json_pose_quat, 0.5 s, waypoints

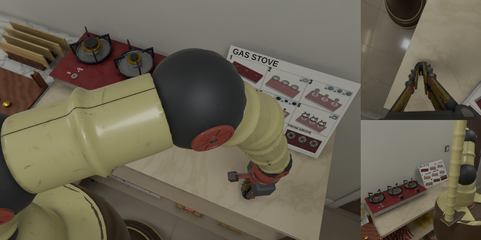R 411 -435 910, 0 0 -100, 89 45 0, 11. Base. Camera 111 -328 1790, 46 20 -87, 38 -92 -1
{"arm": {"position": [0.411, -0.435, 0.910], "rotation": [0.001, 0.523, 0.852, 0.000], "gripper": 0.011}, "base": [0.000, 0.000, 0.000]}

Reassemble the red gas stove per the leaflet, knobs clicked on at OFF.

{"arm": {"position": [0.457, -0.246, 0.944], "rotation": [0.000, 0.406, 0.914, 0.000], "gripper": 0.000}}
